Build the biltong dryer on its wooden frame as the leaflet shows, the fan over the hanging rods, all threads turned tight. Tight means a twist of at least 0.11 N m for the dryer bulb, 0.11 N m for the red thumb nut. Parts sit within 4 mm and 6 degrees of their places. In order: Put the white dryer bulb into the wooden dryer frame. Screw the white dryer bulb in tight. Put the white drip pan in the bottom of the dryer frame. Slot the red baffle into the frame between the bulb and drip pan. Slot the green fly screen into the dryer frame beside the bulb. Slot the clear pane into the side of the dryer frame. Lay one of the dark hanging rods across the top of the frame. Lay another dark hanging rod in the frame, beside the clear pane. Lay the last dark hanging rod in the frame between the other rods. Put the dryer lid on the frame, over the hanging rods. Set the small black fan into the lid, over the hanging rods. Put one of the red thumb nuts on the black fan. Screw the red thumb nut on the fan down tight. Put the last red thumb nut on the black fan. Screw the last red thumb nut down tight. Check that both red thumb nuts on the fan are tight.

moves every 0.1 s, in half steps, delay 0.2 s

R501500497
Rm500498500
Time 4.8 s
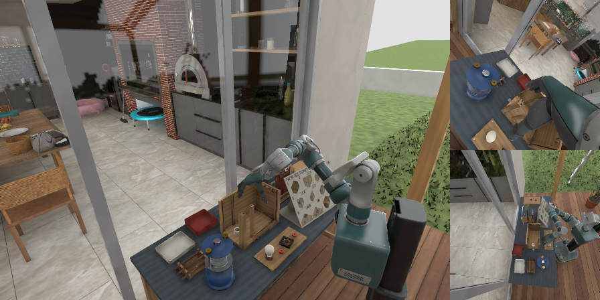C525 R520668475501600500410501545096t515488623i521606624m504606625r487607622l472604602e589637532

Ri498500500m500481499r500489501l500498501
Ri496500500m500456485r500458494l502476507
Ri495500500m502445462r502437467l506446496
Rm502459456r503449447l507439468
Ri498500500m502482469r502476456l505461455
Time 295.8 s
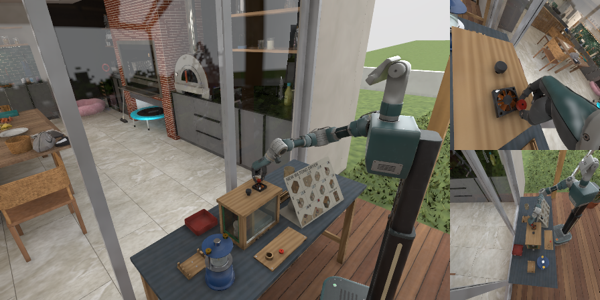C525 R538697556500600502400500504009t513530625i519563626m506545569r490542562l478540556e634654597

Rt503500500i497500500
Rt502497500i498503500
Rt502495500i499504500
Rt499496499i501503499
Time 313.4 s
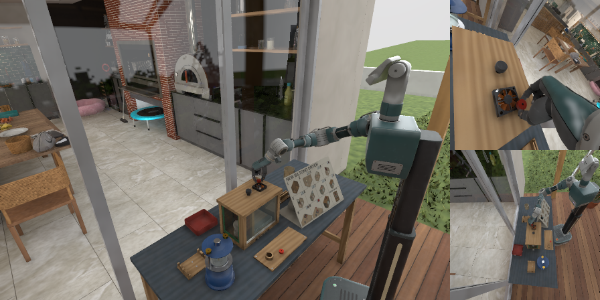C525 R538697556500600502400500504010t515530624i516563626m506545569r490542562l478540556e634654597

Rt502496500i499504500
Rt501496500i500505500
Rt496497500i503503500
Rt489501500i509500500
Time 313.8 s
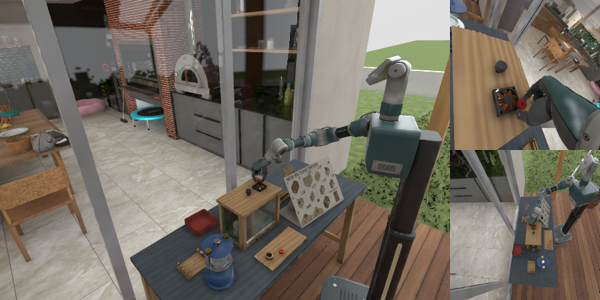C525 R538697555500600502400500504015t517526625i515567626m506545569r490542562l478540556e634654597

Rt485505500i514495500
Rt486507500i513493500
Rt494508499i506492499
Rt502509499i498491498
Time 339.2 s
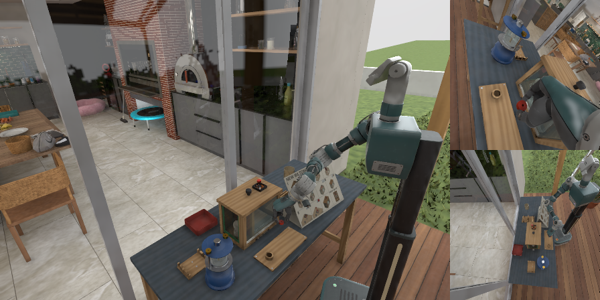C525 R557711494501600500400501504011t515527624i515562626m507545563r490543556l478542550e623668567

R472436582501500502500e500462558
R467444586
R460454590
R457464591
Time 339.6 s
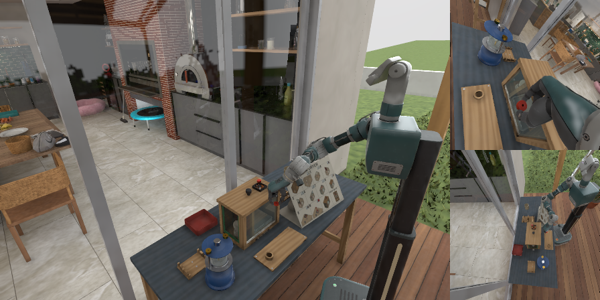C525 R550696513500600500400500504011t515527624i515562626m507545563r490543556l478542550e623660579

R455476588
R457484582
R463496568
R472506548
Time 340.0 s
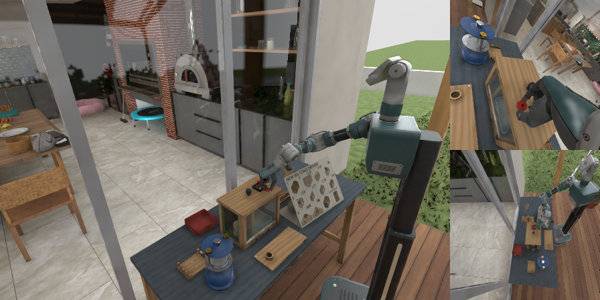C525 R542690529501600500400501504011t515527624i515562626m507545563r490543556l478542550e625655588

R485512528
hold
hold
hold
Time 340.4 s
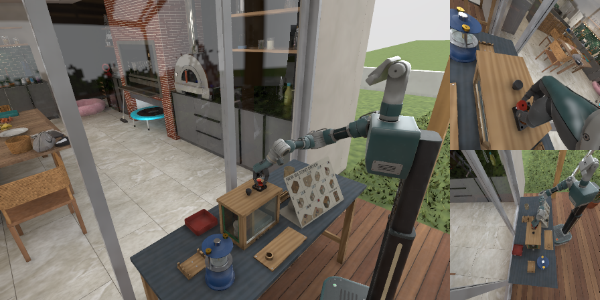C525 R537692539501600500400501504011t515527624i515562626m507545563r490543556l478542550e626654590

hold
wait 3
R502498495
hold
R500500496
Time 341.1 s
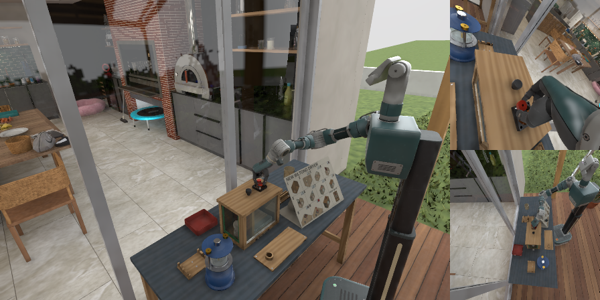C525 R537692539501600500400501504011t515527624i515562626m507545563r490543556l478542550e626654590

hold
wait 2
R502502499499498498500
R501506502
R499510503499500498500
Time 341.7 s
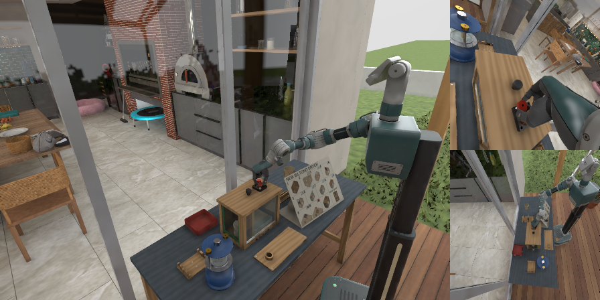C525 R537692538501600500400501503011t515527624i515562626m507545563r490543556l478542550e626654590

R500512500
R501510497
R500506496e498496501
R501504497
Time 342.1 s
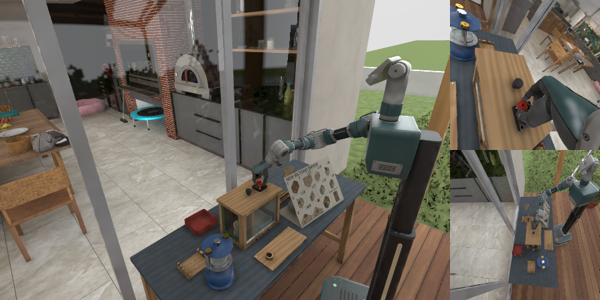C525 R537694539502600499400502503011t515527624i515562626m507545563r490543556l478542550e627655590

R501504497
R503506496
R501506497
R501508497
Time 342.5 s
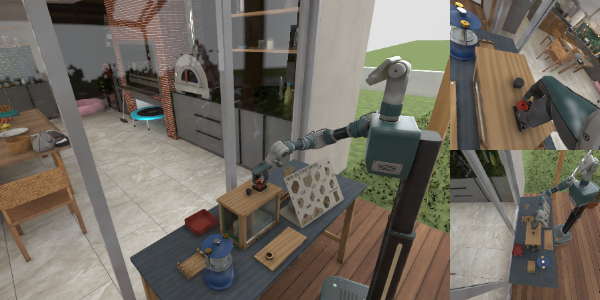C525 R537695539502600499400502503011t515527624i515562626m507545563r490543556l478542550e627655590

R501508497
R503506496
hold
hold
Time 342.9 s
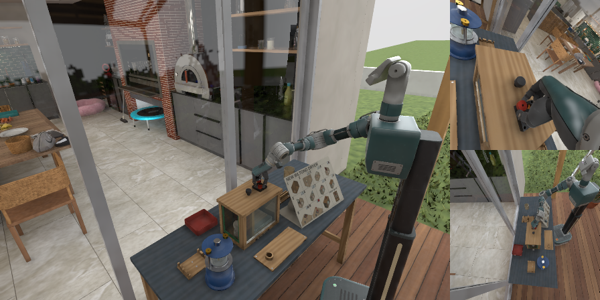C525 R537697539502600500400502503011t516528624i515562626m507545563r490543556l478542550e627655589

Rt501510498i502490498
R501500497t500503499i500497499m500500501r500500501l500500501
Rt500495500i500504500m500500502r500499502l500499502
Rt498495500i502504500m500500503r500499503
Rt493497500i507502500m500500503l501499502
Rt487502500i512498500r500500502
Rt486507500i513494500m500500502l501500501
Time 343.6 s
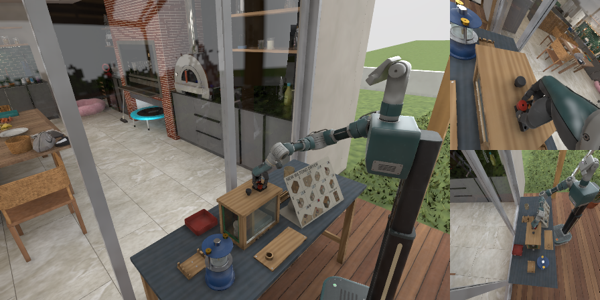C525 R537697539502600500400502503017t513523624i518566626m507545566r490542558l478541553e627655589

Rt491508500i509493500r500500501l500500501
Rt499509500i501492499m500500502r500500501l500500501
Rt505510500i495490498r500500501
Rt508510499i493490497l500500501
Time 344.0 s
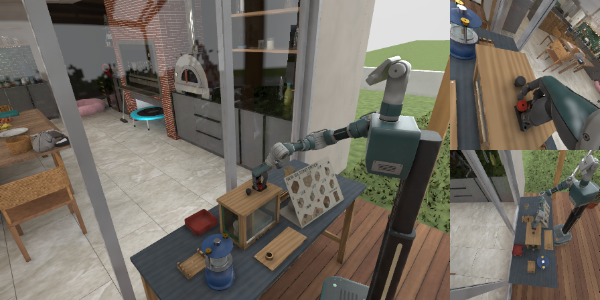C525 R537697539502600500400502503007t500530624i531559626m507545568r490542560l479541554e627655589

Rt508506500i495492498r500500501
Rt509505499i496493497
Rt509505499i495493497
Rt510505499i494493497
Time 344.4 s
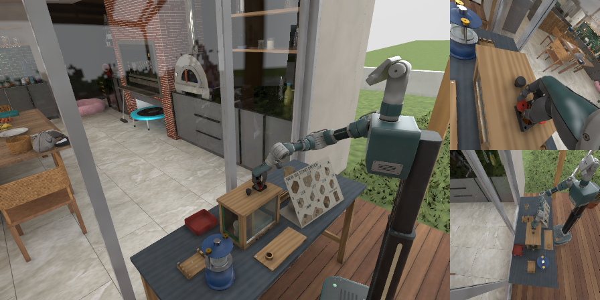C525 R537697539502600500400502503003t503533625i527557626m507545569r490542561l478541555e627655589

Rt510506498i494493497m500500501
R503500496502500499500t511507498i494493497
Rt511508497i495492496
Ri495491496
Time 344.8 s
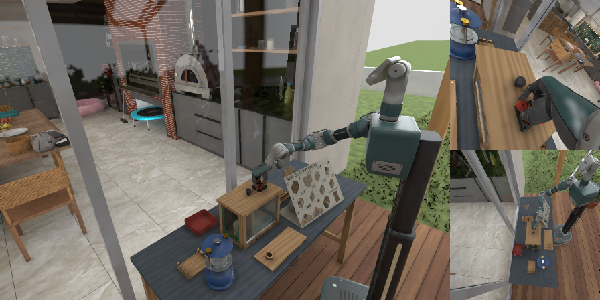C525 R537697539502600500400502503009t508529625i522561626m507545569r490542561l478541555e627655589

Rt508509497i497490497
R502498495t503498500i498501500
Rt502495500i500504500r500500501
Rt500495500
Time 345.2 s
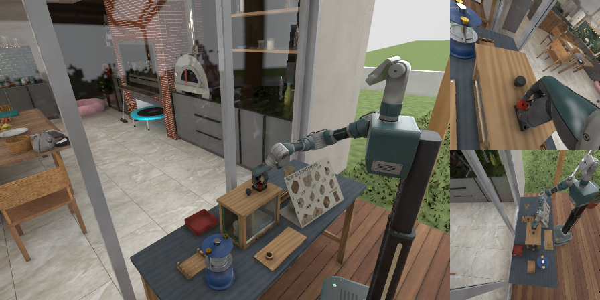C525 R537697539502600500400502503011t515528624i515563626m507545570r490542561l478541555e627655589

Rt496497500i505502500
Rt489501500i510499500
Rt485505500i513495500
Rt487507500i511493500
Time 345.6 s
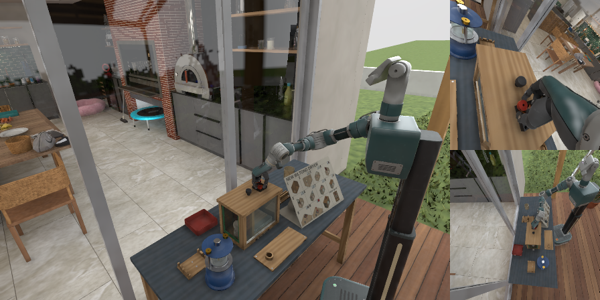C525 R537697539502600500400502503017t511523624i521566626m507545570r490542562l478541555e627655589

Rt495508500i504492500
Rt504510499i498491498
Rt509511499i494489497
Rt509507500l501500501
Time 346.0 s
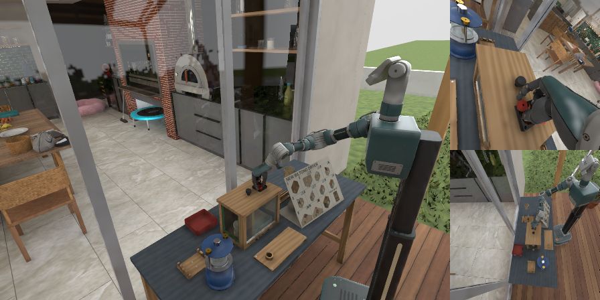C525 R537697539502600500400502503002t502534624i529557625m507545570r490542562l478541555e627655589

Rt508505500i495493498
Rt509505499i495493497
Rt509505499i494493497
Rt509505498i493493497
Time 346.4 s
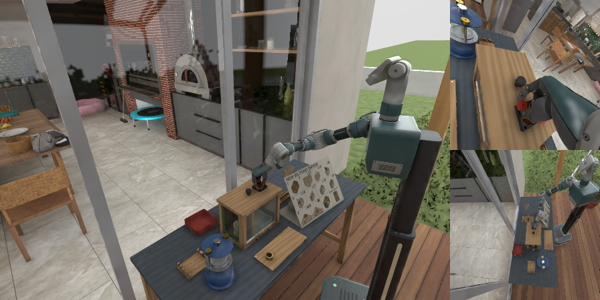C525 R537697539502600500400502503004t504533625i527558626m507545570r490542562l479541556e627655589

Rt510506498
Rt510507498i494492497
Ri495491497
Rt507509497
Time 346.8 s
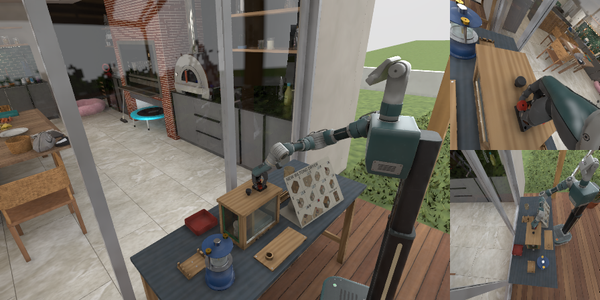C525 R537697539502600500400502503010t512529625i519561626m507545570r490542562l479541556e627655589

Rt503499499i497501499
Rt501496499i499503499
Rt501495500i500505500
Rt498496500i503503500
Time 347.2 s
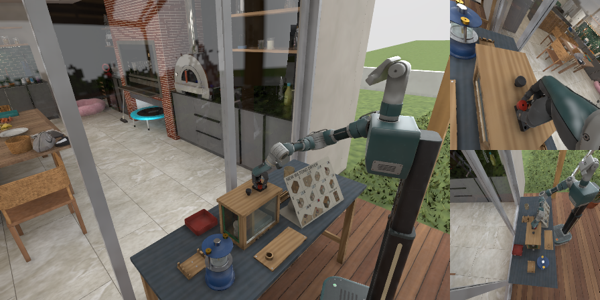C525 R537697539502600500400502503014t515526624i515564625m507545570r490542562l479541556e627655589

Rt492499500i508501500
Rt486504500i512496500
Rt486507500i513493500
Rt492508500i507493500
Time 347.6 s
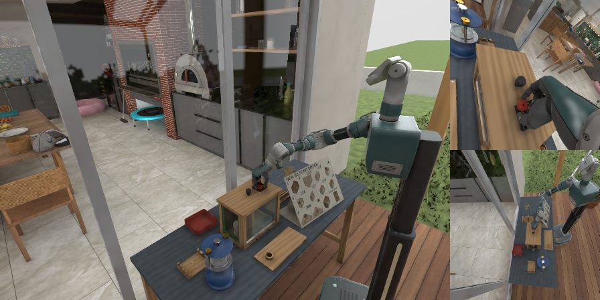C525 R537697539502600500400502503014t505525624i526564626m507545570r490542562l479541556e627655589

Rt500509500i500492499
Rt507511500i495490498
Rt508510499i494490497
Rt508505500i495493498
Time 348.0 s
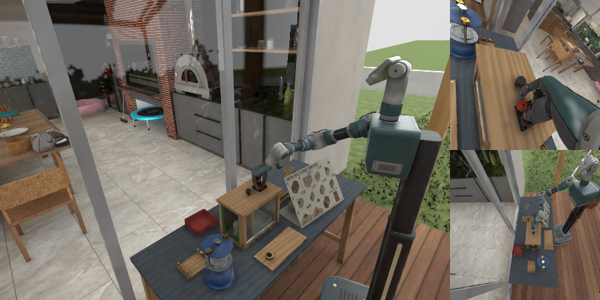C525 R537697539502600500400502503001t502534625i529556626m507545570r490542562l479541556e627655589

Rt508504499
Rt509504499i495494497
Rt509505498i494494497
Rt510505498i494493497
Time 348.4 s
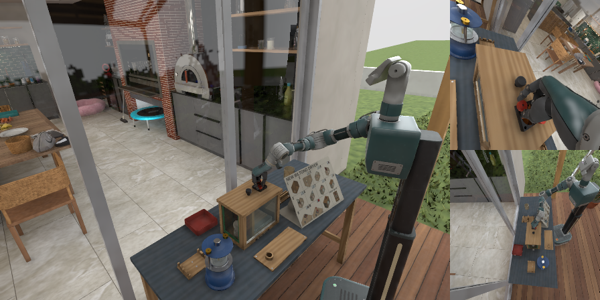C525 R537697539502600500400502503005t505532624i526558626m507545570r490542562l479541556e627655589

Rt510506498i494493497
Rt510508498i495492497
Rt509509498i495491497
hold
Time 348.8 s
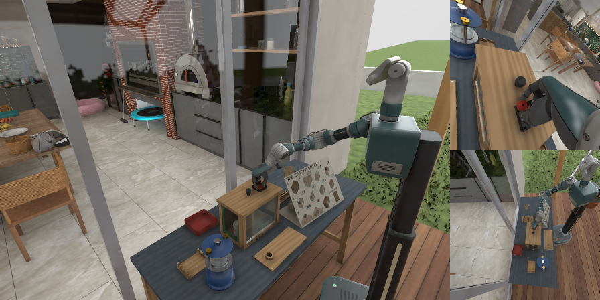C525 R537697539502600500400502503010t512528625i518561626m507545570r490542562l479541556e627655589

Rt503498500i498502500
Rt501495500i500505500
Rt499495499i501504499
Rt494498500i506502500
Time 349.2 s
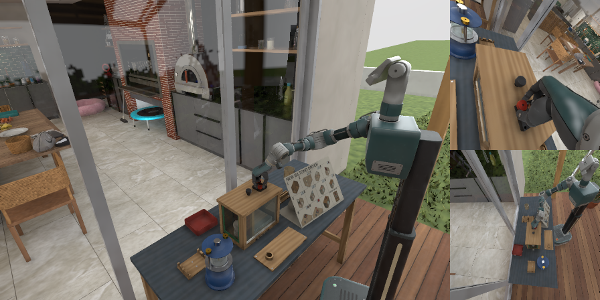C525 R537697539502600500400502503015t515525625i515565626m507545570r490542562l479541556e627655589

Rt488502500i511498500
Rt486506500i514494500
Rt490508500i510493500
Rt497509499i503492499
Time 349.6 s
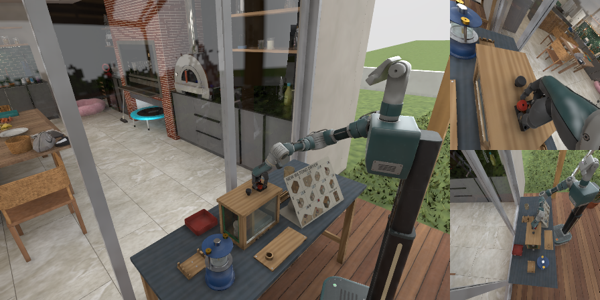C525 R537697539502600500400502503014t504526625i526564626m507545570r490542562l479541556e627655589

Rt504510499i496490498
Rt508510499i494489497
Rt509506500i495492498
Ri495493498
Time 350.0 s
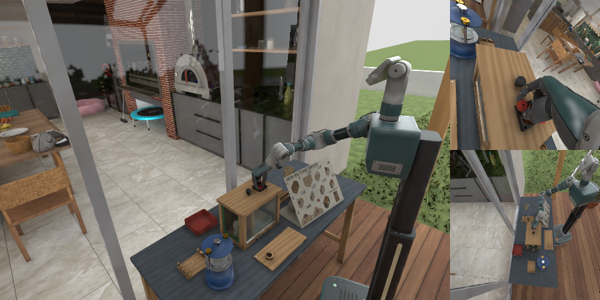C525 R537697539502600500400502503002t502534624i529556626m507545570r490542562l479541556e627655589

Rt509505499i495493497
Rt510505499i494493497
Rt510505498i493493496
Rt511506498i493493497
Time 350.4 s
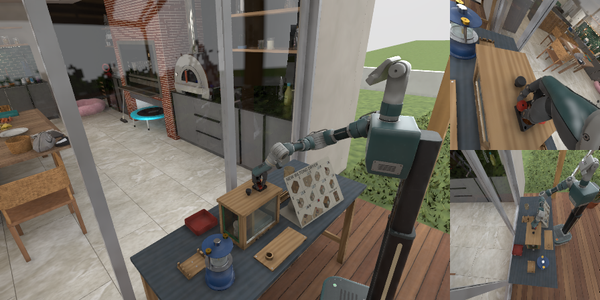C525 R537697539502600500400502503005t504532624i526558626m507545570r490542562l479541556e627655589

Rt511507498i494492497
Rt510509498i495491497
Rt509510497
Rt504499500i498500500
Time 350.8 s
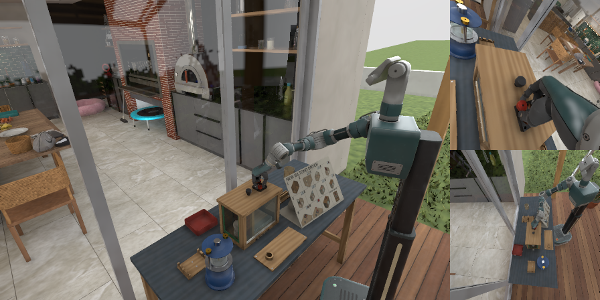C525 R537697539502600500400502503010t512528625i518562626m507545570r490542562l479541556e627655589

Rt501496500i499503500
Rt500495500i500504500
Rt496497499i504503499
Rt490500500i509500500
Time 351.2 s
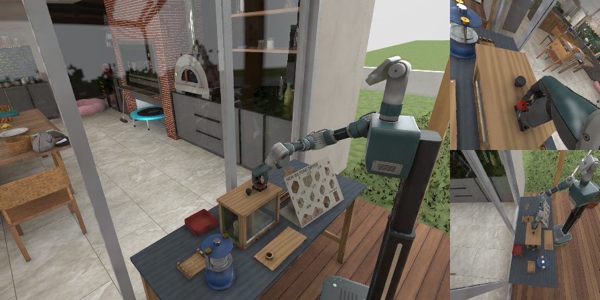C525 R537697539502600500400502503015t515525625i515565626m507545570r490542562l479541556e627655589

Rt486505500i513496500
Rt487507500i512493500
Rt494508499i506492499
Rt502509499i499491498
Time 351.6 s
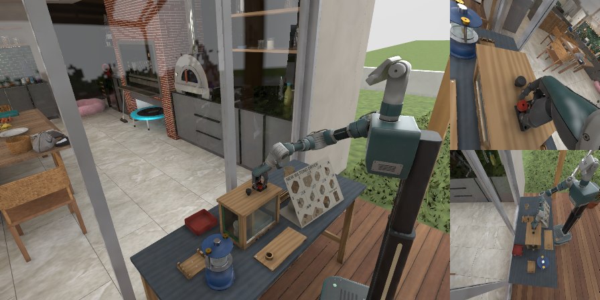C525 R537697539502600500400502503012t502527625i529562626m507545570r490542562l479541556e627655589

Rt507510499i494489497
Rt509507500i494492498
Rt508505500
Rt508505500
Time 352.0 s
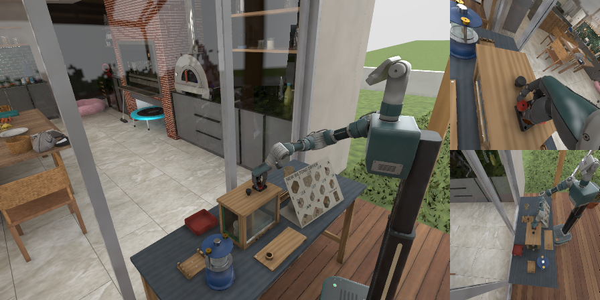C525 R537697539502600500400502503003t503533624i528557626m507545570r490542562l479541556e627655589

Rt508505499i495493497
Rt509505498i494493497
Rt510506498i493493497
Rt510507498i494493497
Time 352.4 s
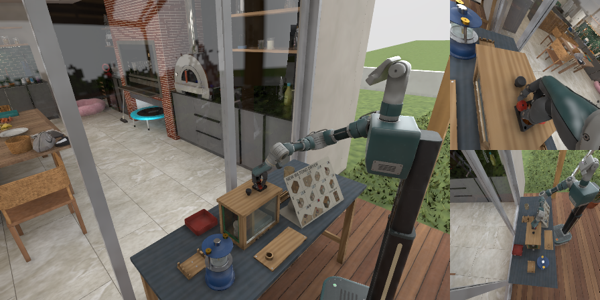C525 R537697539502600500400502503007t507530624i524559626m507545570r490542562l479541556e627655589

Rt509508498i495492497
Rt508509497i496491497
R501500497t504499500i497500500
Rt502497500i499503500
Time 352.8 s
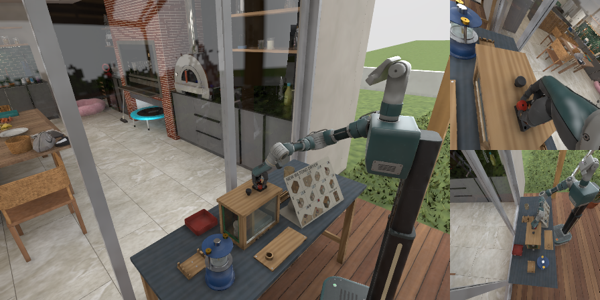C525 R537697539502600500400502503010t515528624i516562626m507545570r490542562l479541556e627655589

Rt500495500i500505500
Rt498496500i502504500
Rt493499500i507501500
Rt487503500i512497500
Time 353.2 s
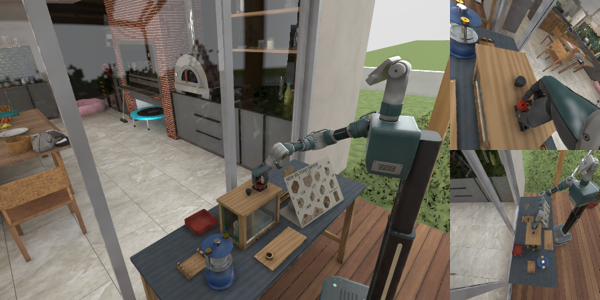C525 R537697539502600500400502503017t514523625i517566626m507545570r490542562l479541556e627655589

Rt486507500i513493500
Rt491508499i508493499
Rt499509499i501492498
Rt506510499i496490498
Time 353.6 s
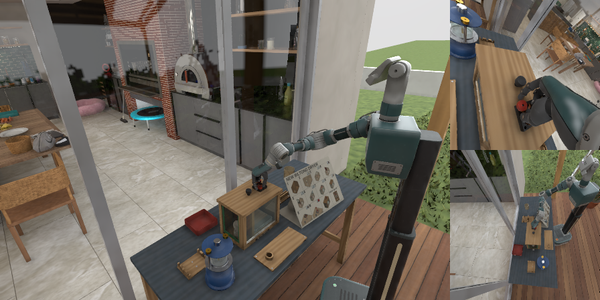C525 R537697539502600500400502503009t500529625i530560626m507545570r490542562l479541556e627655589

Rt508510499i494490498
Rt508505500i495493498
Rt508505500
Rt509505499i495494497
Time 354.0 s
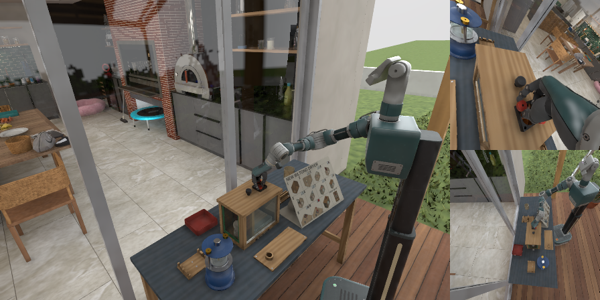C525 R537697539502600500400502503002t503534624i528556626m507545570r490542562l479541556e627655589

Rt509505498i494494497
Rt510505498i493494497
Rt511506498i494493497
Rt511508498i495492497
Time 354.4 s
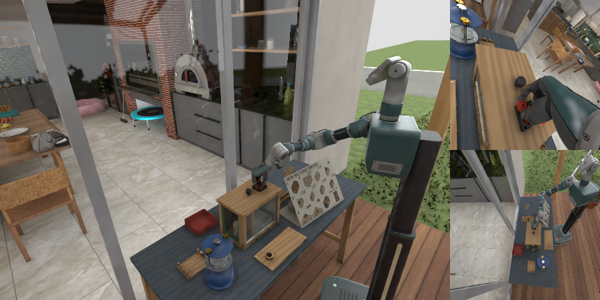C525 R537697539502600500400502503007t506530624i523559626m507545570r490542562l479541556e627655589

Ri496491497
Rt507510497
Rt503499500i498502500
Rt502496500i499505500
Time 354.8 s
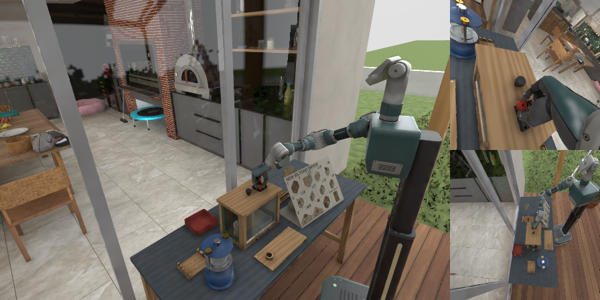C525 R537697539502600500400502503011t514527625i516561626m507545570r490542562l479541556e627655589

Rt500496500i500505500
Rt496498500i505503500
Rt489501500i510499500
Rt486505500i514494500
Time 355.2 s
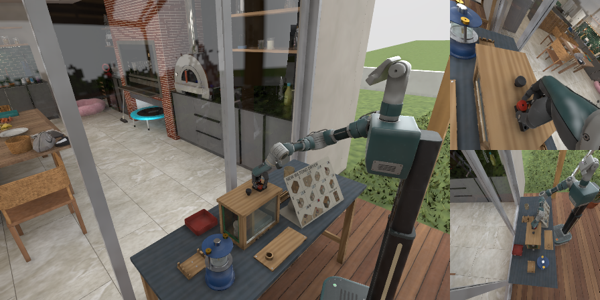C525 R537697539502600500400502503017t513523625i518566626m507545570r490542562l479541556e627655589

Rt488507500i511493500
Rt495508499i504492499
Rt503510499i497491498
Rt508511499i494489498
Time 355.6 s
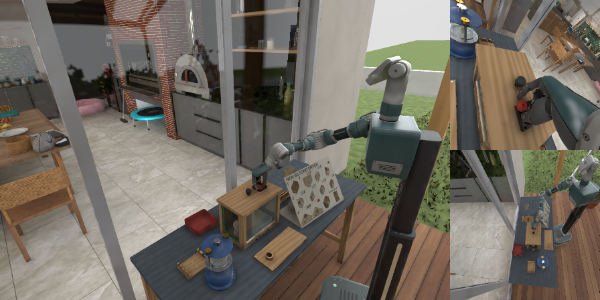C525 R537697539502600500400502503008t499530625i531559626m507545570r490542562l479541556e627655589

Rt509506500i494492498
hold
Rt509505499i495493497
Rt509505499i495493497
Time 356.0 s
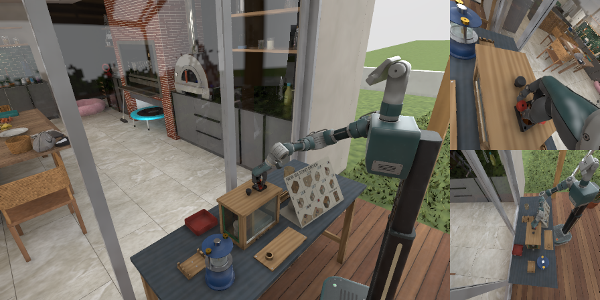C525 R537697539502600500400502503004t503533625i527557626m507545570r490542562l479541556e627655589

Rt510506498i494493496
Rt511507498i494493497
Rt511507498i494492497
Rt510508498i495491497
